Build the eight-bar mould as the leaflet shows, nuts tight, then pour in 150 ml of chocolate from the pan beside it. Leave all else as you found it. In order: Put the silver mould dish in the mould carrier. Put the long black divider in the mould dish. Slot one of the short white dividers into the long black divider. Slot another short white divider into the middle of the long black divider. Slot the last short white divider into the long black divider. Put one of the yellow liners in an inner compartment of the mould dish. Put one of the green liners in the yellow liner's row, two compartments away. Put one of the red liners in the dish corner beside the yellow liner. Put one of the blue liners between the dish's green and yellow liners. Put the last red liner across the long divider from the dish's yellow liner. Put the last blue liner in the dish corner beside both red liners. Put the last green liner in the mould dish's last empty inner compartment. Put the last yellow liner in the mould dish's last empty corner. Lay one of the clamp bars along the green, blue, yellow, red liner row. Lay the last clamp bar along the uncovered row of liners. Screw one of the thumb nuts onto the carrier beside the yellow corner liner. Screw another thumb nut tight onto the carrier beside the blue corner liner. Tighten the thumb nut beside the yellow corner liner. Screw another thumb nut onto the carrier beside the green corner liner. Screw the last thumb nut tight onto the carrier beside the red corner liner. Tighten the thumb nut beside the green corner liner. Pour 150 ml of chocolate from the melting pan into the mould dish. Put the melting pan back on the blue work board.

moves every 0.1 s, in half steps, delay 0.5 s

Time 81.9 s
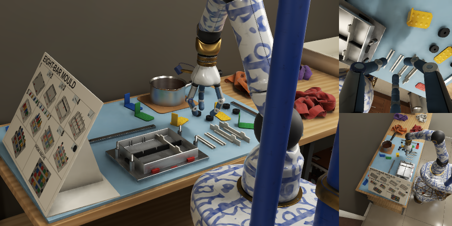C524 R533648590500600498582501557043t500470646i526515647m474515646e537541524

hold
hold
hold
hold
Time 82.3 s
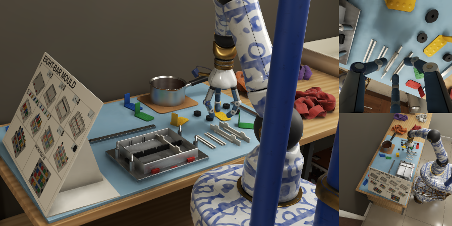C524 R543654596500600500582500557043t500470646i526515647m474515646e535544531

R499514503t500504500i496498500m504498500
R497530504
R497534504i496498500m504498500
R497532502t500504500i496498500m504497500
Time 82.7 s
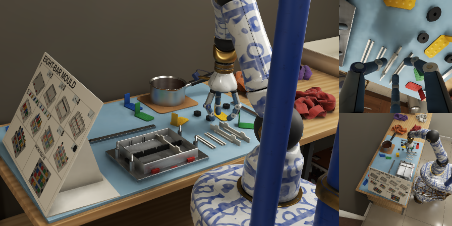C524 R543655596501600500582499557043t500470646i526515647m474515646e535544531

R498526501t500504500i496498500m504497500
R498520501i496497500m504497500
R500512500t500504500i496497500m504498500
R500508500t500504500i496497500m504498500
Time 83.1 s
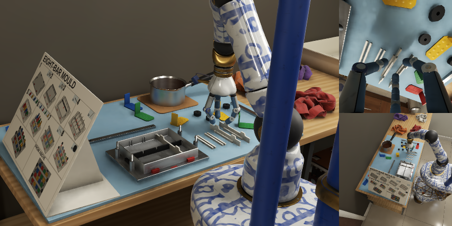C524 R542660597501600500582499557036t500474646i522513647m477513646e533547534

Ri496498500m504498500
Rt500504500i495498500m504498500
Rt500504501i495498500m504498500
Ri495497500m504498500
